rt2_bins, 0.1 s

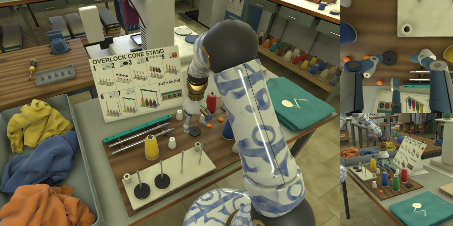R 504 -96 93, -1 0 -100, 51 86 0, 71, tips 0 -43 147, 38 22 147, -37 22 147. Base. Camera 28 261 732, 63 -33 -70, -47 -88 -1

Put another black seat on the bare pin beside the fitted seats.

0 133 122 122 128 128 128 129 128 128 128 128 128 128 128 128 128 128 128 128
